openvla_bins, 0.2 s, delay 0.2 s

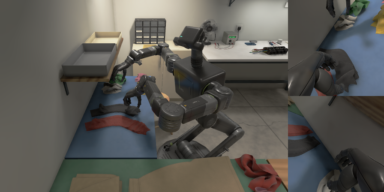R -192 -120 1320, -28 89 36, -78 0 -63, 54, tips 15 12 125, 21 81 125, 4 81 125, -12 82 122, -28 83 109. L -64 52 1136, 0 84 55, 85 28 -43, 52, tips 15 -13 124, 21 -80 125, 4 -80 126, -12 -81 122, -27 -83 109. Base. Camera 1538, 0 -84 -55

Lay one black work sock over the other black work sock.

128 128 128 128 128 128 144 128 128 128 128 128 128 128 128 128 128 128 128 128 128 128 132 140 135 133 121 134 133 128 128 128 128 128 128 128 128 128 128 129 128 128 129 128 128 128 128
